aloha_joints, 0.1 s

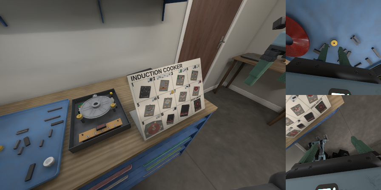R joints 24 128 17 103 130 -92 21, 402 -420 1155, 0 0 -100, 0 -100 0, 110. L joints 110 85 -81 92 -90 92 -125, 433 573 922, -1 -1 -100, 75 -66 0, 32. Torso joints 395. Base. Camera 203 -11 1307, 75 -10 -65, -13 -99 0
[1.921, 1.479, -1.412, 1.598, -1.573, 1.603, -2.175, 0.30, 0.423, 2.232, 0.302, 1.805, 2.262, -1.599, 0.370, 1.00, 0.395, 0.000, 0.000, 0.000]

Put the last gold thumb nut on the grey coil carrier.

[1.896, 1.473, -1.422, 1.596, -1.586, 1.568, -2.171, 0.30, 0.421, 2.233, 0.303, 1.804, 2.262, -1.598, 0.370, 1.00, 0.395, 0.000, 0.000, 0.000]
